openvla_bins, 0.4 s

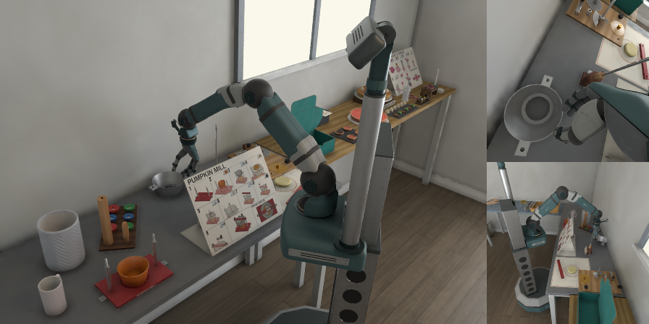R -258 36 1830, -58 79 17, 70 38 61, 33, tips 15 23 124, 24 70 125, 6 70 125. Base. Camera 1039, 2 -87 -48

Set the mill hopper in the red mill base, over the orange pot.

135 121 157 123 167 145 86 128 128 128 128 128 128 128 128 128 128 128 128
